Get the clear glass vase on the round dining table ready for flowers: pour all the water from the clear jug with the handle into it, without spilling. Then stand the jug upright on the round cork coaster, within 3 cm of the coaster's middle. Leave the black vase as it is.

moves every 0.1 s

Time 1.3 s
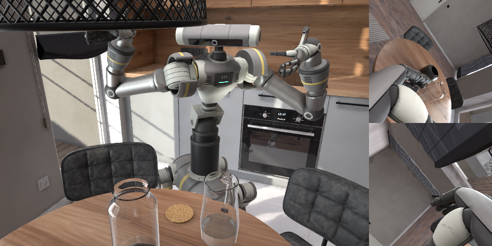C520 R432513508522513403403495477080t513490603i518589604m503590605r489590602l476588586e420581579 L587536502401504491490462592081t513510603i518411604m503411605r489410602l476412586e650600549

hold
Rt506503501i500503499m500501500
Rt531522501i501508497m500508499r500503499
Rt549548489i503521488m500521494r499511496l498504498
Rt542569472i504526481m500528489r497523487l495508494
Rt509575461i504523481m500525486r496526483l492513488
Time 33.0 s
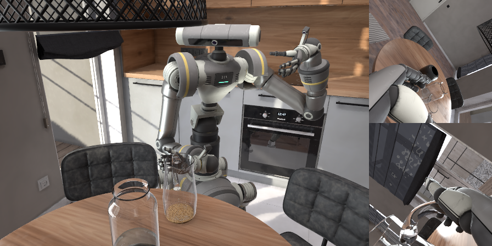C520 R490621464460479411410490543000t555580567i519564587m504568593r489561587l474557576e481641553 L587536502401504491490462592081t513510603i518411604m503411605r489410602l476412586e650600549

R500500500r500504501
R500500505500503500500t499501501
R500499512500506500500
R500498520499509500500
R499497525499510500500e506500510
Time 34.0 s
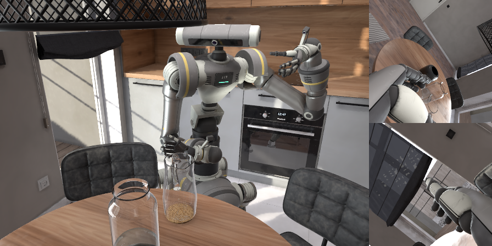C520 R489617485442479421421490561000t554580567i520567588m504571593r489566589l474558577e485641565 L587536502401504491490462592081t513510603i518411604m503411605r489410602l476412586e650600549

R501493517
R501497509
R500499502
hold
hold
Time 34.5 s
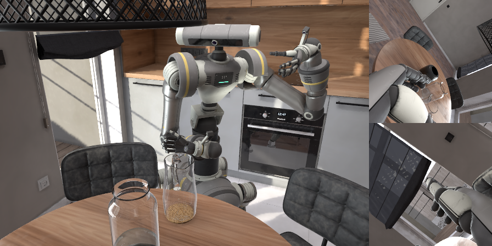C520 R489615491441479422422490562000t554581567i520567588m504571593r489566589l474558577e485640569 L587536502401504491490462592081t513510603i518411604m503411605r489410602l476412586e650600549

hold
hold
hold
R500501499
hold
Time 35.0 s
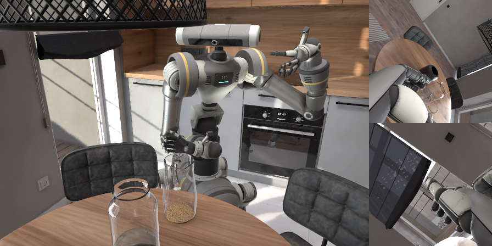C520 R489615491441478422422490562000t554581567i520567588m504571593r489566589l474558577e485640568 L587536502401504491490462592081t513510603i518411604m503411605r489410602l476412586e650600549

hold
hold
hold
hold
hold
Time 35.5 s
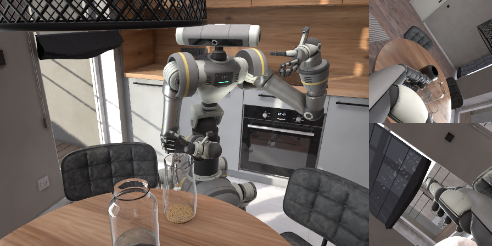C520 R489615491441478422422490562000t554581567i520567588m504571593r489566589l474558577e485641568 L587536502401504491490462592081t513510603i518411604m503411605r489410602l476412586e650600549

hold
hold
hold
hold
hold
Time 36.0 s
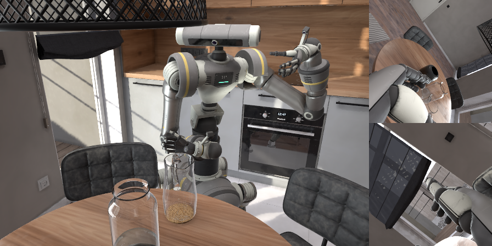C520 R489615491441478422422490562000t554581567i520567588m504571593r489566589l474558577e485641568 L587536502401504491490462592081t513510603i518411604m503411605r489410602l476412586e650600549

hold
hold
hold
hold
hold
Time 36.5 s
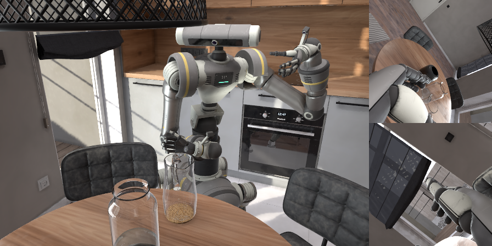C520 R489615491441478422422490562000t554581567i520567588m504571593r489566589l474558577e485641568 L587536502401504491490462592081t513510603i518411604m503411605r489410602l476412586e650600549

done
